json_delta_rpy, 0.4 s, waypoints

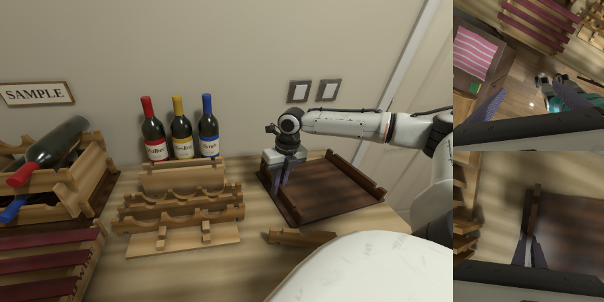R 361 -509 28, 1 0 -100, -44 -90 0, 12. L 320 300 359, 0 0 -100, 0 -100 0, 128. Base. Head -43 34. Camera 135 -61 510, 61 -56 -56, -68 -73 0

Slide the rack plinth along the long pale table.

{"right": {"position": {"x": 27.8, "y": 19.1, "z": 1.9}, "rotation": {"roll": 0.1, "pitch": 0.2, "yaw": -3.6}, "grip": 0.00}, "left": {"position": {"x": 0.0, "y": 0.5, "z": -0.2}, "rotation": {"roll": -0.1, "pitch": 0.0, "yaw": 0.0}}, "base": {"forward": -0.1, "left": 0.0, "turn_left": 0.0}}
